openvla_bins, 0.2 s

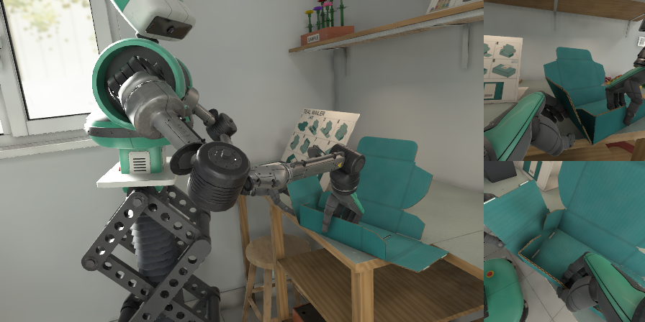R 224 175 914, -39 89 23, 71 13 69, 0, tips 16 38 122, 19 51 124, 3 52 125, -12 50 121, -28 51 109. L 166 136 1047, 61 70 -36, -79 53 -30, 29, tips 15 -25 124, 21 -68 126, 4 -70 125, -12 -72 122, -27 -72 109. Base. Camera 422, -9 -97 -23

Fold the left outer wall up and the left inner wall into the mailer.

128 128 128 128 128 128 0 128 128 128 128 128 128 128 128 128 128 128 128 128 128 128 134 123 125 148 141 112 90 128 128 128 128 128 128 128 128 128 128 129 128 128 128 128 128 128 128
